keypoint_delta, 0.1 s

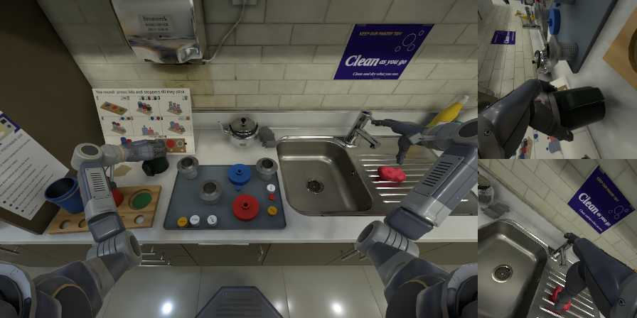R 484 428 427, 0 98 21, -1 -21 98, 96, tips -12 -11 117, 26 138 102, 4 140 113, -16 134 108, -36 121 88. L -365 555 515, -13 68 72, -98 0 -18, 88, tips 16 6 125, 21 -98 125, 4 -97 125, -13 -96 121, -27 -92 108. Base. Head 0 49. Camera 651, 0 75 66, 100 0 0

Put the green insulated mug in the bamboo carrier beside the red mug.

R500500500i500501499m499500500r500499500l500500500 L500500500516500503482500497t500476503i500513503m500507500r500505501l500496499 B500500500
